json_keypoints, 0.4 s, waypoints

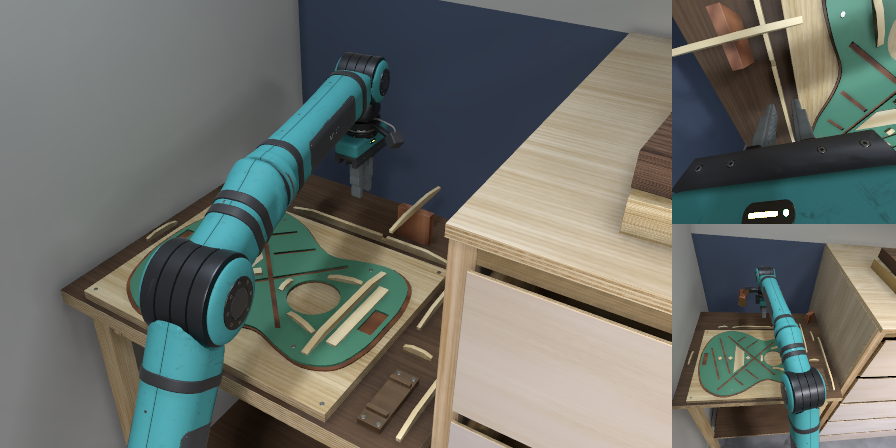R 899 -151 94, 0 0 -100, -94 34 0, 22. Camera -284 -397 822, 80 20 -56, 23 -97 -2
{"arm": {"points": [899.3, -150.4, 214.1, 919.1, -157.9, 94.1, 879.8, -143.5, 94.0]}}

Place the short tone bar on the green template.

{"arm": {"points": [901.5, -167.6, 222.0, 918.9, -179.4, 102.0, 883.9, -156.3, 102.0]}}
